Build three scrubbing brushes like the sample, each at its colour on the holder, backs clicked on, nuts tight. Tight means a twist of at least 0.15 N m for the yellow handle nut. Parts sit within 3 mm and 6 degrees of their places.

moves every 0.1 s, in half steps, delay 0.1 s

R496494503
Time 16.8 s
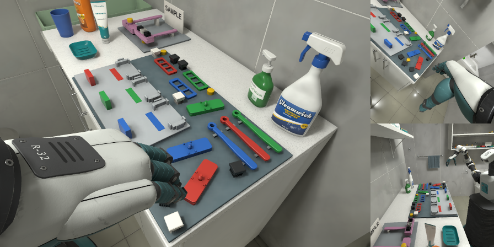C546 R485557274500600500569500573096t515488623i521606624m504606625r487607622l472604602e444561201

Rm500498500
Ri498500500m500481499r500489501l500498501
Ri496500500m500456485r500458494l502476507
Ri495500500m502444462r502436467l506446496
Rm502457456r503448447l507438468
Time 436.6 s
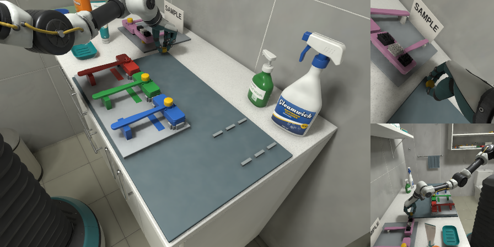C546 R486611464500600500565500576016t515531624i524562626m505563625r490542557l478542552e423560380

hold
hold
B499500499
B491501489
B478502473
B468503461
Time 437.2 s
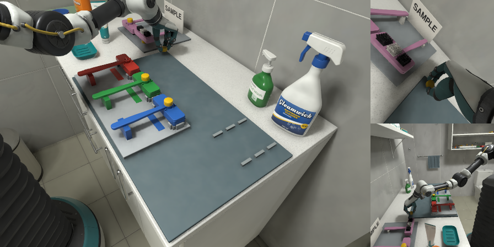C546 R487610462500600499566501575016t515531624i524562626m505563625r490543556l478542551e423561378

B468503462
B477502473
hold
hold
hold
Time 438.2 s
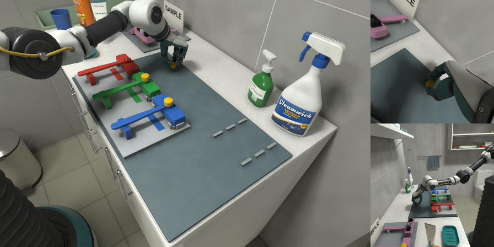C546 R496610433500600499574500567016t515531624i524562626m505563625r490543556l478542551e424561357

hold
hold
R492484498500492500500
R485468495500482500500
R473444491500464500500
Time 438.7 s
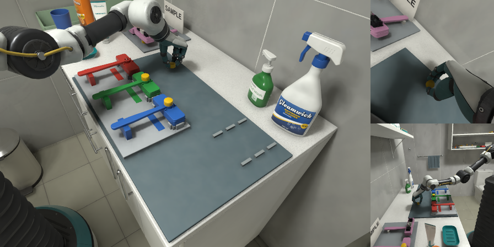C546 R495609433500600499573501569016t515531624i524562626m505563625r490543556l478542551e424561357

R461430490500448500500
R453432490502436501500
R449450491502430501500
R446470491500426500500
R444486491499424502500
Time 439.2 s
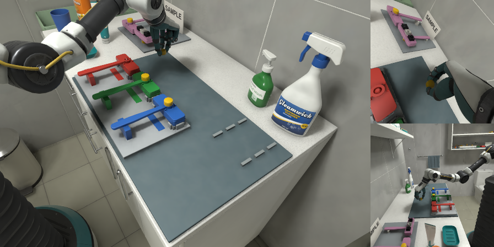C546 R486595431501600500534500594016t515531624i524562626m505563625r490543556l478542551e427564350

R446494491499426502500
R446494491501426503500
R445496489501424503500
R445496489501424503500
R444496491500426500500t501518494i498489496
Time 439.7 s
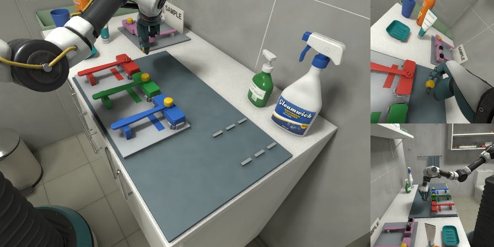C546 R472594429500600500469500595016t515531624i524562626m505563625r490543556l478542551e431561349

R444496491500426500500
R449496491499432502500
R455496491499440502500
R468504493500456500500
R478510496500472500500
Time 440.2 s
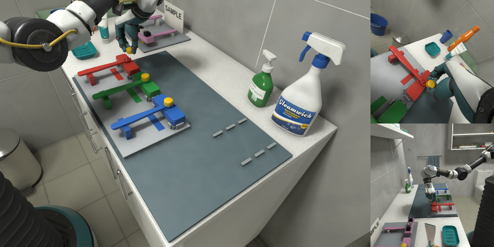C546 R460594428500600500419500559016t514531624i524561625m505563625r490543556l478542551e429554357

R488508497499486502500
hold
hold
hold
hold
R495502496501502498500
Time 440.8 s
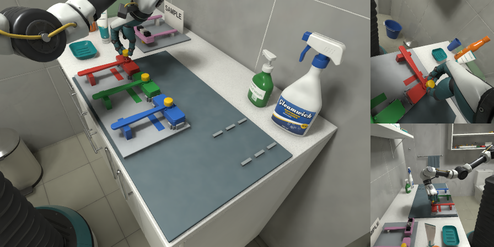C546 R457596427499600500412499548016t514531624i524561625m505563625r490543556l478542551e428552360

R496510494
R496516494
R497514496501502498500
R496508498501514498500
R496500498500532500500
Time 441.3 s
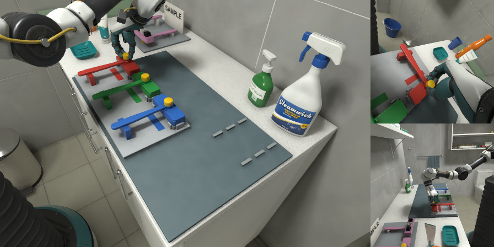C546 R457599427500600500413500549015t514531624i524561625m505563625r490543556l478542551e428554359

R496500498500558500500
R496500498498580499500t504518494i498490497
R495500497498592499500
R494500499500600500500
R494500499500604500500
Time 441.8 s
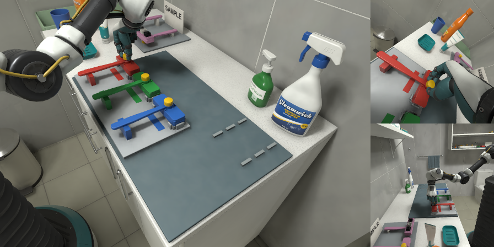C546 R457600427501600499449501586015t514531624i524561625m505563625r490543556l478542551e425569346

R494500499500606500500
R495500502500604500500
R495500502501604498500
R496500500499604497500
R497500501498606499500
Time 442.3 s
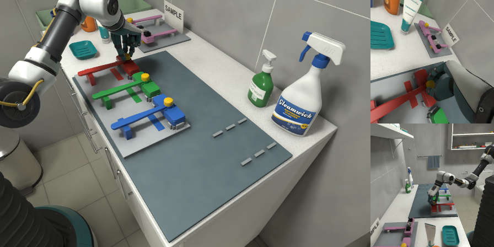C546 R457600427500600500538500592015t514531624i524560625m505563625r490543556l478542551e409581342

R497500501498606499500
R497500501498604499500
R497500501498604499500
R497500501498606499500
R497500501498604499500
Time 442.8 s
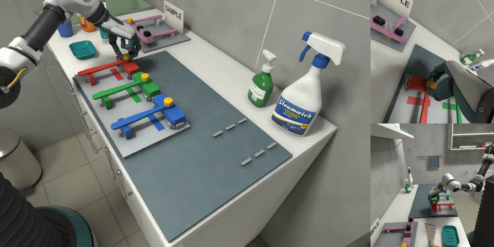C546 R457600427499600500597501525015t514531624i524560625m505563625r490543556l478542551e396577355

R497500501498604499500
R497498501498596499500
R498498499500584500500
R498498499500572500500
R498498499500560500500
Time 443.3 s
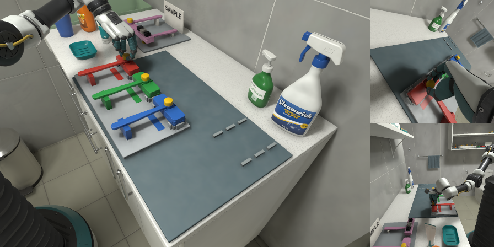C546 R457600428499600500583501444015t513531624i524560625m505563625r490543556l478542551e399559371

R496498498500544500500t505518495m501492497
R496498498500524500500
hold
hold
hold
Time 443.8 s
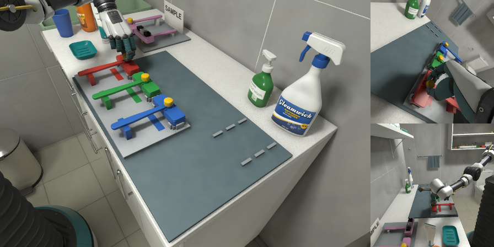C546 R457600428500600500560500420015t514531624i525560625m506563625r490543556l478542551e402545378

hold
R498498499t503513496i498493498m500494498
Rt501504499i499498499m500498499
Rt500499500i500501500m500501500
Rt500497500i500503500m500503500
Rt500495500i500506500m500505500
Rt501495500i499508500m500506500r500498503l500499501
Ri499506500m500505500r500498506l501498505
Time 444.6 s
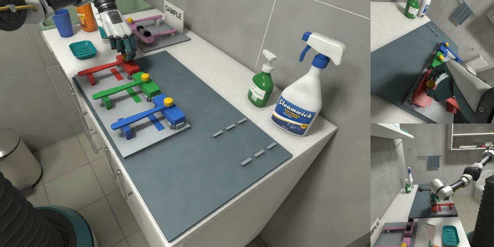C546 R457600428499600500561500420024t514527624i525565625m506567625r490542556l478542551e402545378

Rt501499500i499502500m500501500r500499505l501498504
Rm500498500r500500503l501498504
Rr500500502l501498503
R496494498500496500500r500500502
R495490496500482500500r500500502l500500502
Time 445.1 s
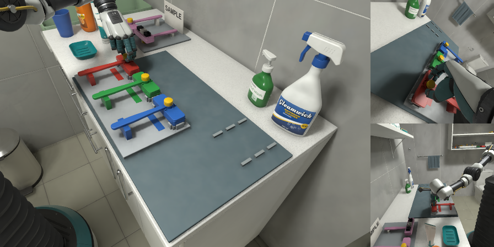C546 R457600428499600500561500421029t515525624i524569625m506568625r490541562l479538557e402545378

R494486495500466500500r500500502
R496490494500446500500r500500502
R497492496500432500500r500500502l500501501
R496496498500418500500
R496496498500406500500l500501501
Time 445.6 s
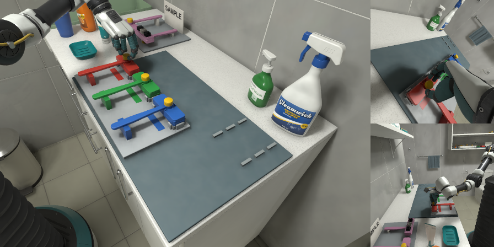C546 R457598427499600500588501453028t515525624i524569625m506568625r490541565l478539558e398561370

R496498498501398498500
R497496496501396498500
R497496496500396500500
R499496497500396500500
R498496499500396500500
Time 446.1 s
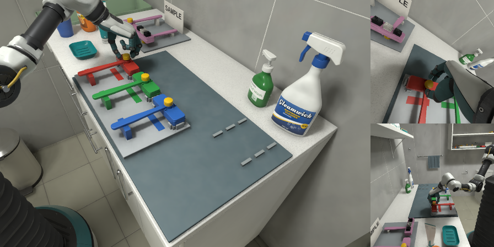C546 R457599427499600499591501541028t515525624i524569625m506568625r490541566l478539559e396578354

R498496499500394500500
R498496499502394501500
R498496499502396501500
R496496498502396501500
R496494498499394502500
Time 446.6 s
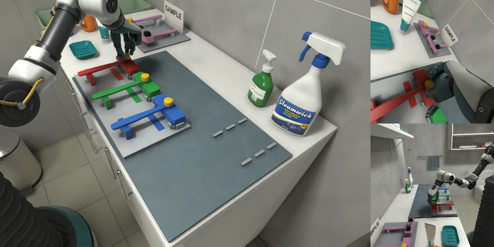C546 R457599427501600499521500598028t515525624i524569625m506568625r490541566l478539559e411580342

R499494497499394502500
R501494498499396502500
R499496497501400503500
R498494499501408503500
R498494499500420500500
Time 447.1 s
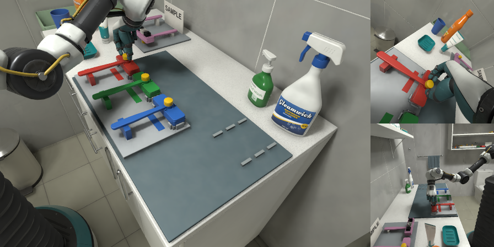C546 R457599427501600500435501576028t515525624i524569625m506568625r490541566l478539559e426566348

R496494500500436500500
R495494497500454500500
R495494496500474500500
hold
hold
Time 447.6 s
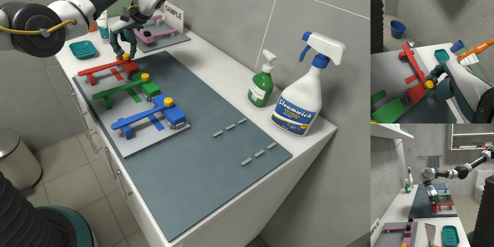C546 R457598427500600500409500542028t515525624i524569625m506568625r490541566l478539559e428550361

hold
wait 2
Rt500505500i500495500m500495500
R498496499
R498496499500502500500t500505500i500495500
Rt500505500i500495500m500496500
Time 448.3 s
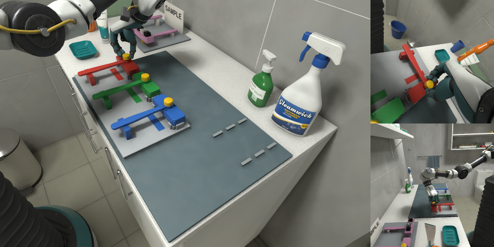C546 R457598427500600500409500542022t515528625i524565625m506565625r490541566l478539559e428550362

R496498498t500504499i500498499m500498499
R496500498t501511496i499495498m500495498r500500498l501500498
R496502498t502518493i499492497m499492496r500500497
R496502498500502500500t502519493i499491497l501500497
R496502498500516500500m499492497r500500497
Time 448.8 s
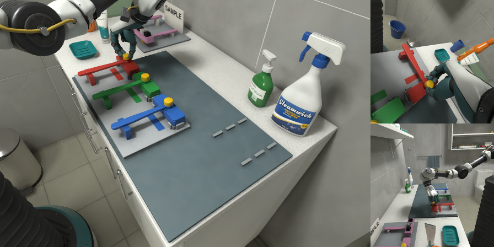C546 R457599427500600500409500542017t515531624i524563625m506563625r490541564l479539558e428550362

R496502498500532500500m500492497r500500497l500500498
R496502498500556500500l500500498
R496502498500574500500r500500497l500501498
R496502498500588500500
R496502498500598500500r500501497l500501498
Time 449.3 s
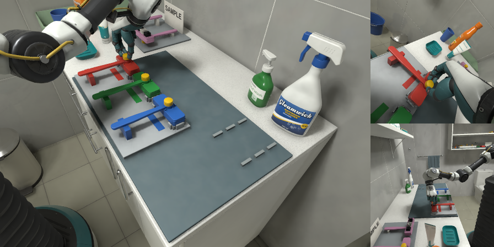C546 R457599427500600500430500571016t515531623i524563625m506563624r490540560l479540555e427562352

R496502498500604500500
R496502498500606500500
R496502500500606500500i498491497r499501498l500501498
R496502500501606498500
R496502500499608497500
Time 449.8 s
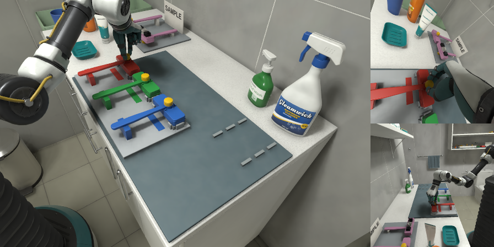C546 R457599427499600500512500599016t515531623i524562625m506563624r490541557l478541552e416578341

R496502500498608499500
R497502501498608499500
R498502499498606499500
R498502499498606499500
R498502499498606499500
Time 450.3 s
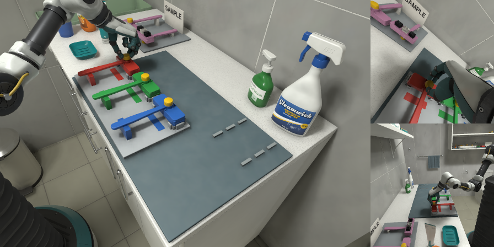C546 R457599427499600500588501548016t515531623i524562625m506563624r490542556l478542551e398579351

R498502499498606499500
R498502499498606499500
R498502499498600499500
R498500499498588499500
R496500498498578499500
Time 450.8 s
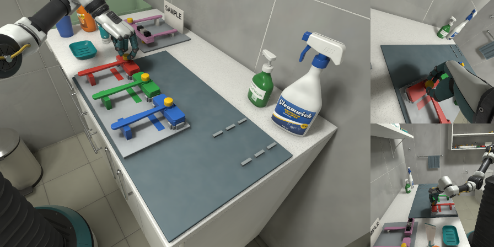C546 R457599428499600500592501460016t514531623i524562624m506563624r490542556l478542551e397565368

R497500496500564500500
R497500496500548500500
R497500496500528500500
hold
hold
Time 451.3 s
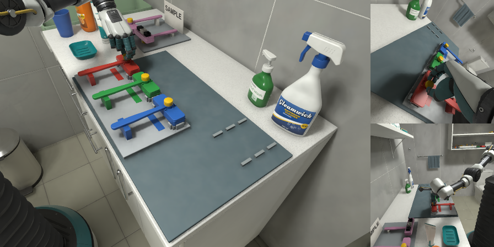C546 R457599428500600500561500421016t514531623i524562624m506563624r490542556l478542551e402546378

hold
Rt502510498i499495499m500495499r500501500
Rt500501500i500499500m500499500r500500499
Rt500498500i500502500m500502500r500499500
Rt500497500i500504500m500504500r500499500
Ri500503500m500503500
Rr500501500
R496496498
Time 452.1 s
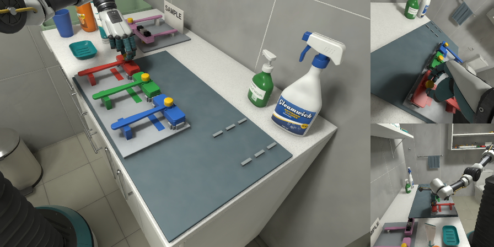C546 R457600428500600500561500420023t514528624i524565625m506566625r490541556l478542551e402546378

Rm500501500r500500502l500499501
Rt501499500i500502500l500499504
Rt501498500m500501500r500499506l500499503
R496494498500494500500m500501500r500499504l501499505
R496492498500478500500l500500503
R496492498500460500500r500500502l500500503
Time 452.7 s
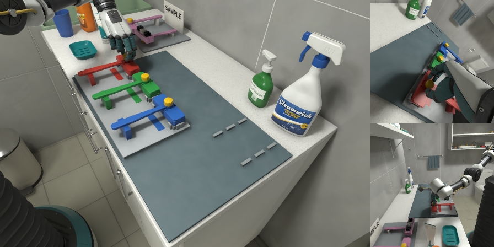C546 R457599428499600500563500422027t515526624i524567625m506568625r490541561l478540556e402547377

R497494496500440500500r500500502l500500502
R496496498500424500500r500500502
R496498498500412500500r500500502
R496496498501400498500r500500502l501500501
R497496496501396498500r500500502
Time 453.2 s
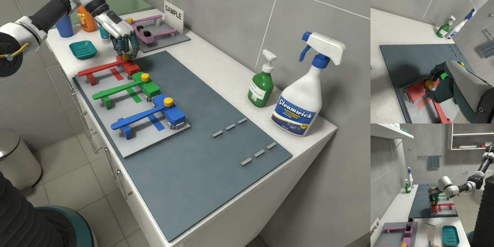C546 R457599428499600500597501475027t515526624i524568625m506568625r490540564l478540558e396566367

R497496496500396500500
R498496499500396500500l500499501
R498496499500394500500
R498496499502394501500
R499496497502394501500
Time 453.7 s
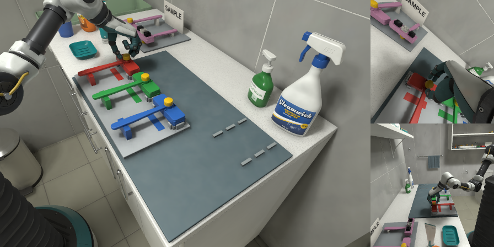C546 R457599427500600499577501563027t515526624i524568625m506568625r490540566l478539560e399580350

R499496497502396501500
R496496498500396500500
R496494498500394500500
R498496499499394502500
R501496498501394503500
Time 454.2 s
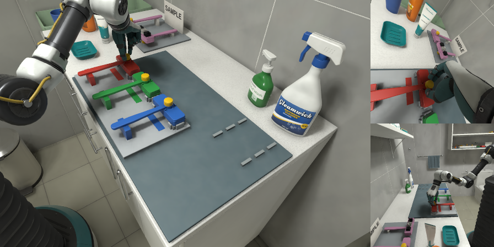C546 R457599427501600499495501600027t515526624i524568625m506568625r490540566l478539560e417578341

R499494497501396503500
R499494497499404502500
R498494499499416502500
R496494500499426502500
R495494497500442500500
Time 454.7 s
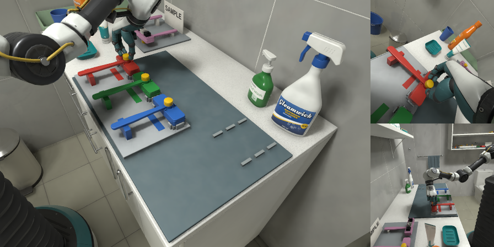C546 R458599427500600500422500563027t515526624i524568625m506568625r490540566l478539560e427561353

R495494497500460500500
R497494496500480500500
hold
hold
hold
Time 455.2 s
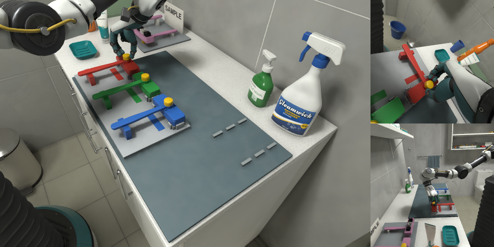C546 R457599427500600500409500542027t515526624i524568625m506568625r490540566l478539560e428550362

hold
Rt500502500i499498500m500497500
Rt500503500i499497500m500496500
Rm500496500
Rt500503500i500497500m500496500
R496498498t500503500i500497500m500496500
R497500496i500497500
R499502497t500499500i500501500m501500500
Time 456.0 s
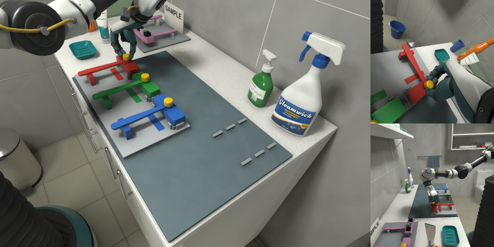C546 R457599427500600500409500542019t515529624i524564625m506563625r490540566l478539560e428550362

R499502497501502498500t501507498i500498499m500497498r500500499l501500499
R497502496501514498500t501514496i499494498m500493497r500500497l501500497
R497502496500532500500t502519494i499491497m499491496
R497500496500556500500r500500497
R497500496500574500500m499491497r500500497l501500497
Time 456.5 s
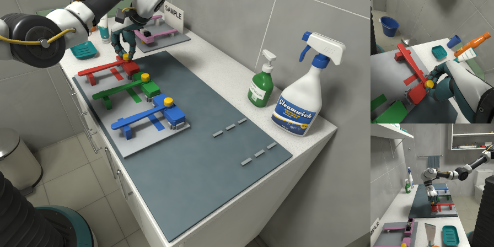C546 R457599427500600500417500555017t515531623i524563624m506562624r490540563l479539557e428554359

R496502498500590500500i498492498
R496502498500600500500r500500497
R496502498500604500500r500501497l500500498
R496502500500606500500
R496502500500608500500
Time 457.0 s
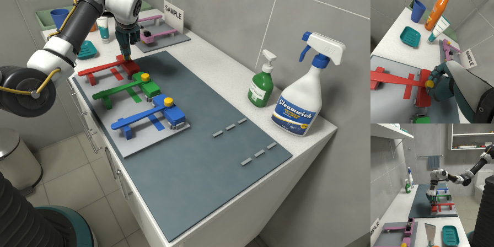C546 R457599427500600500484501599016t515531623i524563625m506562625r490541559l479539554e422573343

R496502500500608500500t501517495r500501498l500501498
R496502500500606500500
R496502500498606499500
R498502499498606499500r499501499l500501499
R498502499498606499500
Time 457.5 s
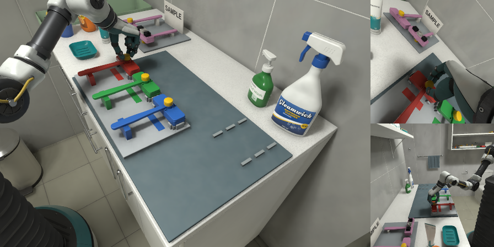C546 R457599427499600500571501571016t515531624i523562625m506562625r490542557l479540552e404581346

R496502500498606499500
R496502500498606499500
R497502501498606499500
R497502501498608499500
R496500498498598499500
